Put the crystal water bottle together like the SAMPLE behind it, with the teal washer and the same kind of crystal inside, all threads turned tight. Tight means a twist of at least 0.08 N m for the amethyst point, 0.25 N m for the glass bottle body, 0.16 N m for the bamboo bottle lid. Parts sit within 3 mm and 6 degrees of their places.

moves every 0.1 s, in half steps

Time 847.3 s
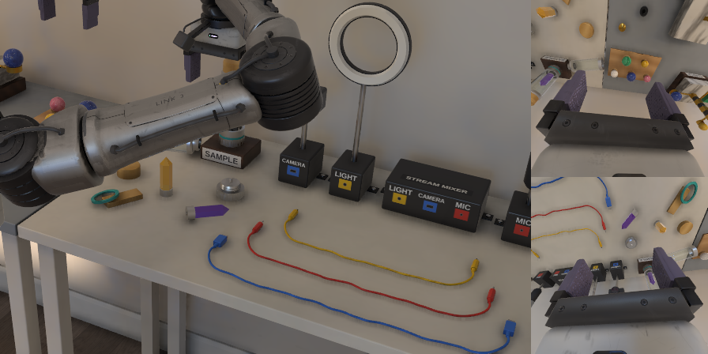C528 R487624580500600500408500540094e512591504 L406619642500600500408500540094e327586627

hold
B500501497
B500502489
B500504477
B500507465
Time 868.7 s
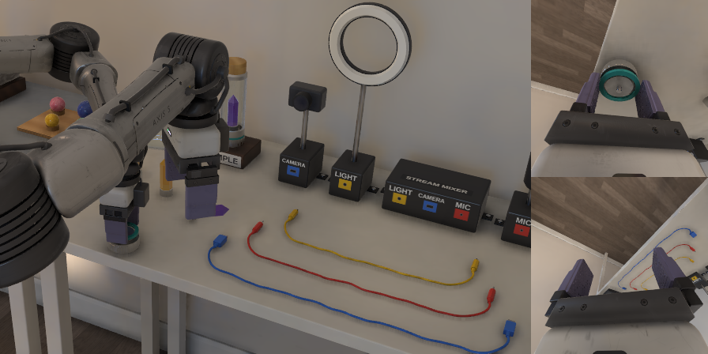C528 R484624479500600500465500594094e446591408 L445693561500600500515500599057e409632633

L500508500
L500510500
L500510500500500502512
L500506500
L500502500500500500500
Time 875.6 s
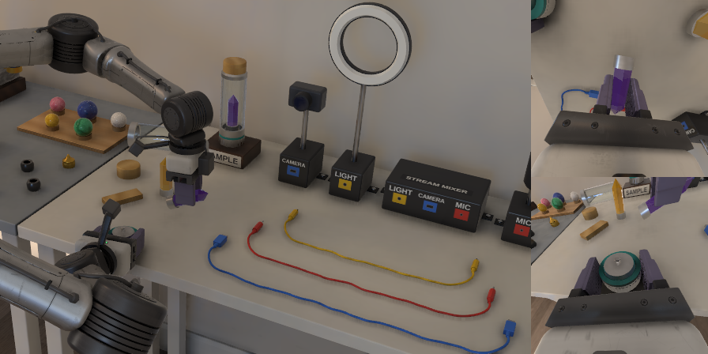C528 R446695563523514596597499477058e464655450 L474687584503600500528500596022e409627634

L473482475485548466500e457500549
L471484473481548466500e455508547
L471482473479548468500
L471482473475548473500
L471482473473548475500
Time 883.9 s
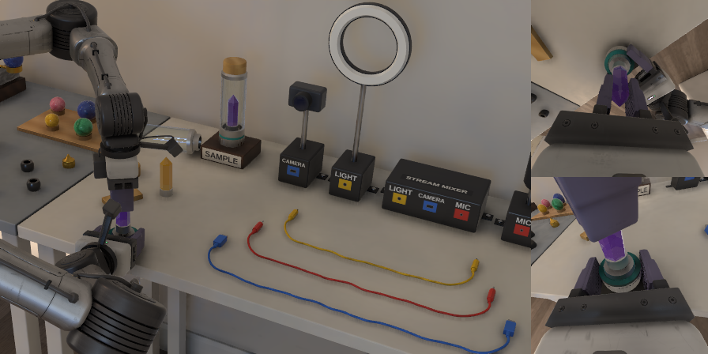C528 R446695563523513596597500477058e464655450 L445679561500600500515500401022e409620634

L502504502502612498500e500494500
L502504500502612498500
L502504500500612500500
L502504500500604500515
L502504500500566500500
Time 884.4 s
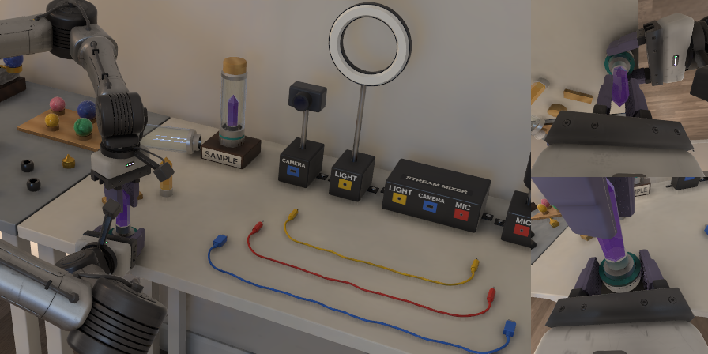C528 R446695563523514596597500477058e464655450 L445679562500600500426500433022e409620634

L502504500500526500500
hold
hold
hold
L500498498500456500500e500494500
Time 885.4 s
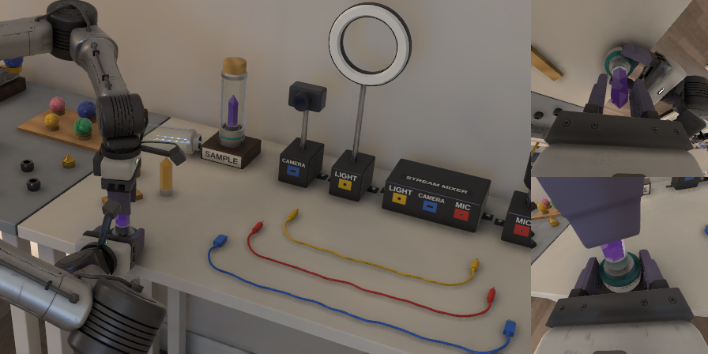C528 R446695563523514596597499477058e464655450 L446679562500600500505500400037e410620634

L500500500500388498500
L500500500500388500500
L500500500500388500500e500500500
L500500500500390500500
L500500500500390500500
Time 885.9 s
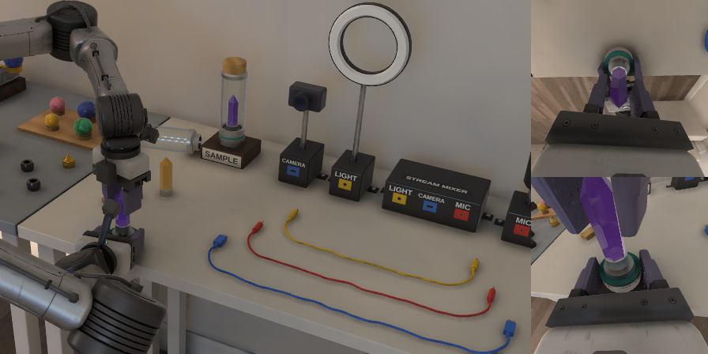C528 R446695563523514596597499477058e464655450 L446679561500600500587500451037e410621634

L500500500500388500500
L500500500500388500500e500498502
L500500500500388500500
L500500500500388500500
L500500500500388500500
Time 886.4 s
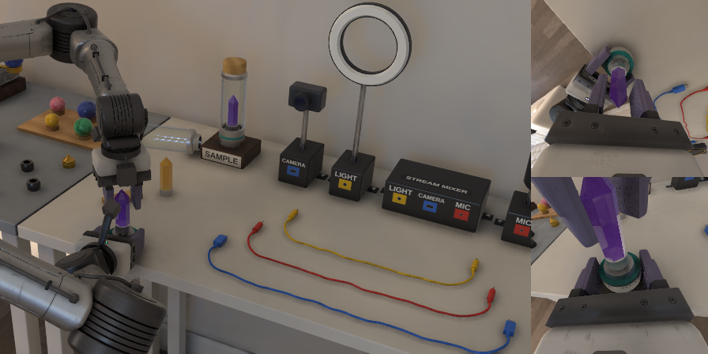C528 R446695563523514596597499477058e464655450 L446679562500600500588500548037e409622634

L500500500500388500500
L500500500500390500500e500502500
L500500500500390500500
L500500500500388500500
L500500500500388500500
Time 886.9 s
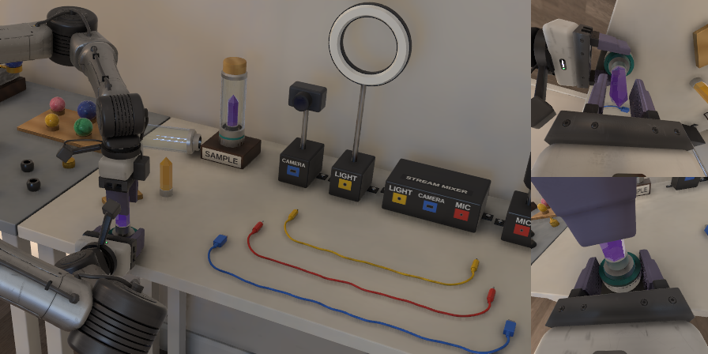C528 R446695563523514596597499477058e464655450 L446679562500600500506500600037e409624634

L500500500500388498500e500500500
L500500500500388498500
L500500500500388500500
L500498500500388500500
L500500500500398500500
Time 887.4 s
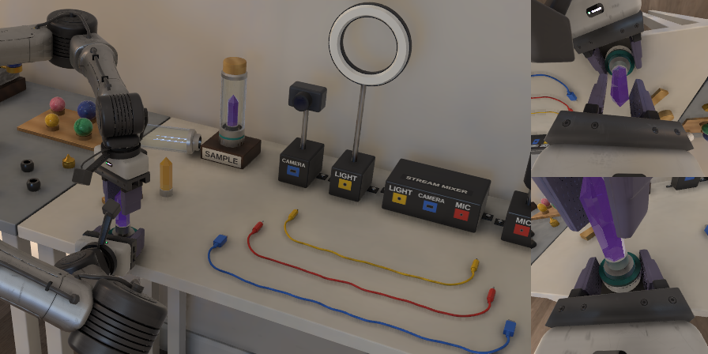C528 R446695563523514596597499477058e464655450 L446679562500600500425500566037e409625634

L500500500500434500500
L500500500500474500500
hold
L500500500500500500463
hold
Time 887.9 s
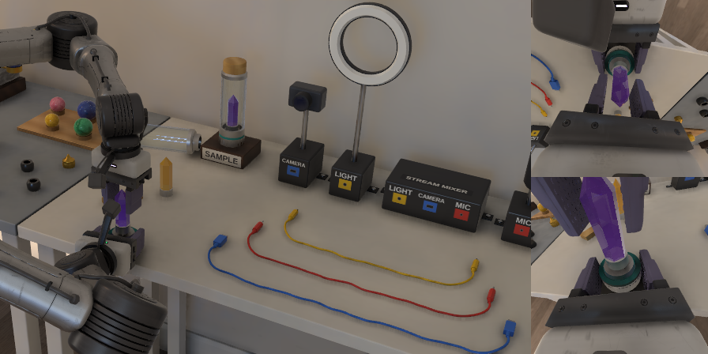C528 R446695563523514596597499477058e464655450 L446679562500600500409500541037e409626634

hold
hold
hold
hold
L500500500500508500500e500494500
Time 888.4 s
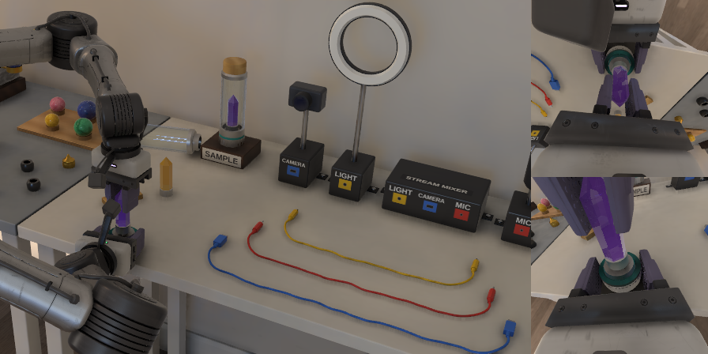C528 R446695563523514596597500477058e464655450 L446679562500600500409500542022e409626634

L500500500500546500500e500492500
L500500500500586500500
L500500500500606500500
L500500500500610500500e502490498
L500500500500610500500
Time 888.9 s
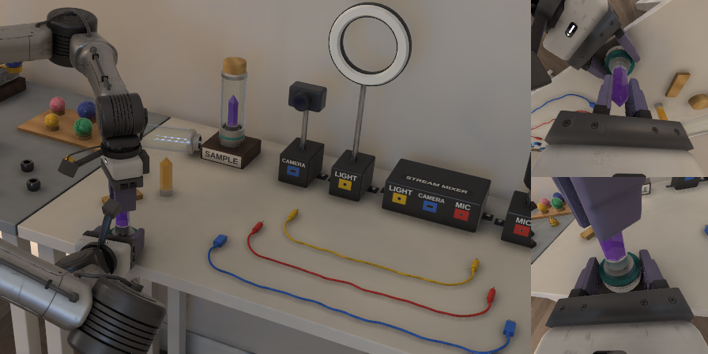C528 R446695563523514596597499477058e464655450 L446679561500600500467500595022e409624634

L500500500500612500500
L500502500500612500500
L498502502502612500500e502490498
L498502502502612500500
L500502502502612500500
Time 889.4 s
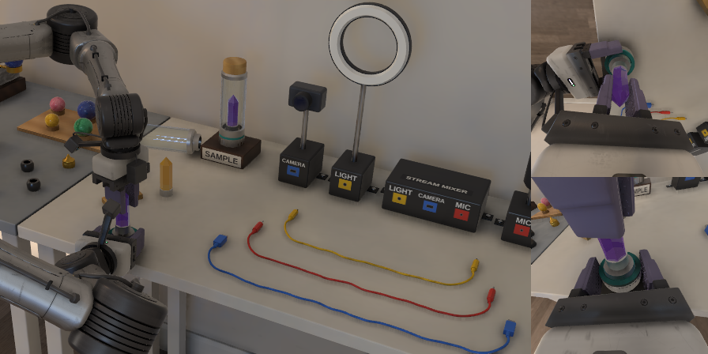C528 R446695563523514596597499477058e464655450 L446679561500600500563500578022e409623634

L500502502502610500500
L500502502502612500500
L500502504502612500500e500492500
L500502504502610500500
L500502504502610500500
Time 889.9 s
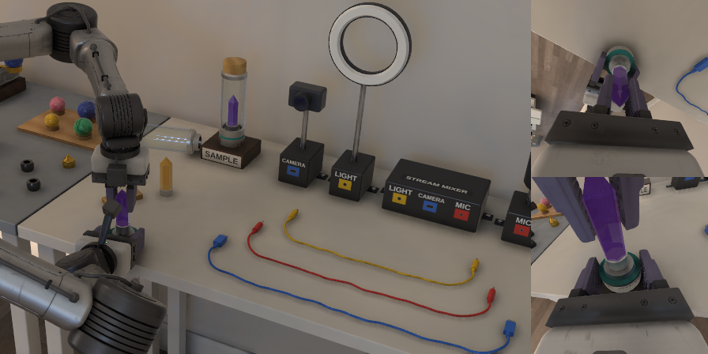C528 R446695563523514596597499477058e464655450 L446679561500600500600500499022e409622634

L500502502502612500500
L502502502502612500500e502492500
L502502502500612500500
L502502502500610500500
L502502502500610498500e498494502
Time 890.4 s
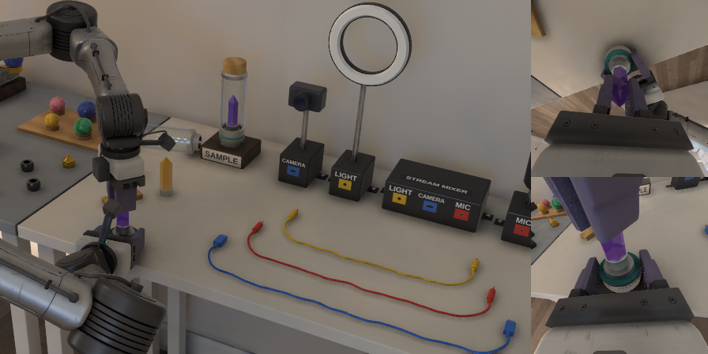C528 R446695563523514596597500477058e464655450 L445679561499600500544500410022e409621634

L502502502502612498500
L502504500502612498500
L502504500500612500500
L502504500500612500500e500494500
L502504500500610500500
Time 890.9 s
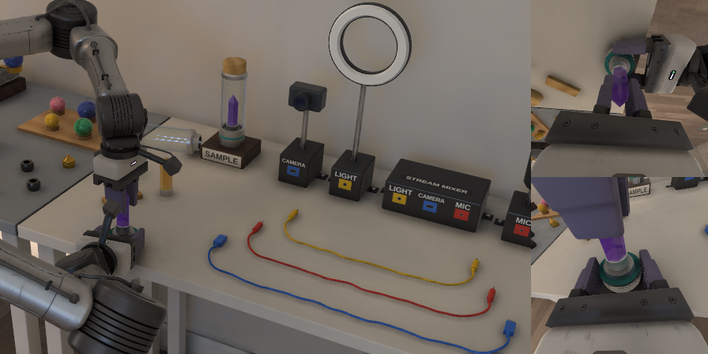C528 R446695563523514596597500477058e464655450 L445679562500600500456500410022e410620634

L502504500500604500515
L502504498500566500500
hold
L502502498500504500500
L500500500
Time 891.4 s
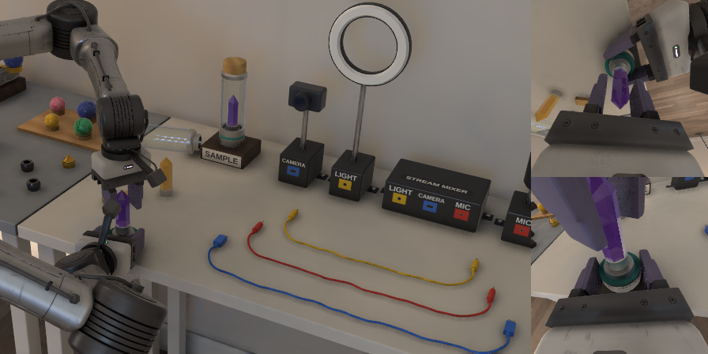C528 R446695563523514596597499477058e464655450 L446680561500600500418500442037e410620633

hold
hold
hold
L500500500500454500500
L500500500500410500500e500498500
L500500500500390500500
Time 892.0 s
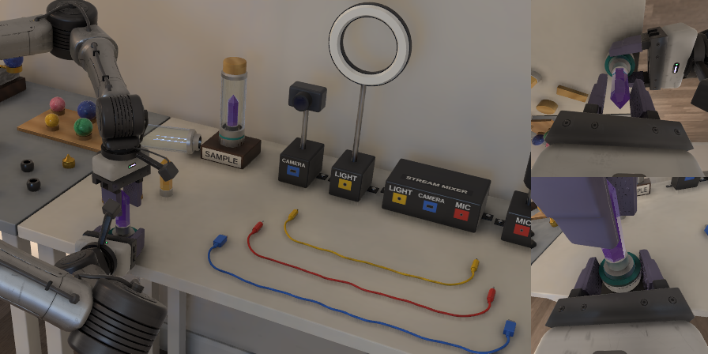C528 R446695563523514596597499477058e464655450 L446679562500600500448500414037e410620634

L500500500500390498500
L500500500500388500500
L500498500500388500500e500500500
L500500500500388500500
L500500500500390500500
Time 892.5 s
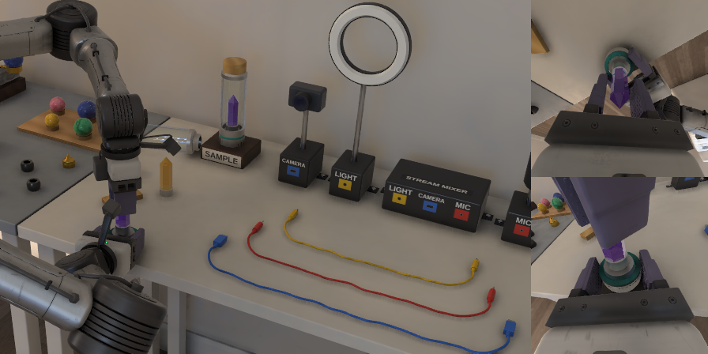C528 R446695563523514596597499477058e464655450 L446679562500600500536500407037e409620634

L500500500500390500500
L500500500500388500500e502500498
L500500500500388500500
L500500500500390500500
L500500500500390500500
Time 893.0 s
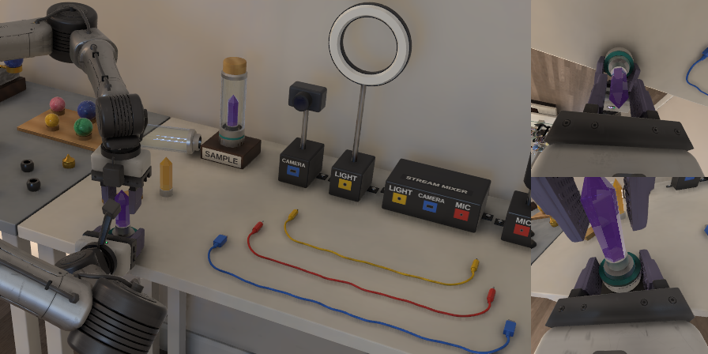C528 R446695563523514596597499477058e464655450 L446679562500600500599500489037e409622634

L500500500500388500500e500502500
L500500500500388500500
L500500500500390500500
L500500500500390500500e500504500
L500500500500388500500
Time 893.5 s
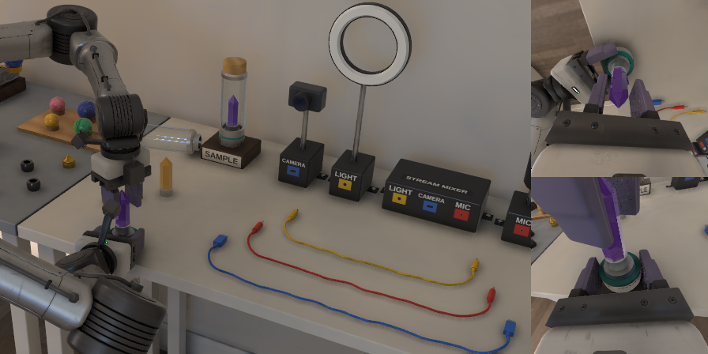C528 R446695563523514596597499477058e464655450 L446679562500600500562500578037e409623634

L500500500500388500500
L500500500500388500500e500506500
L500500500500388500500
L500500500500390500500e500504500
L500500500500390500500
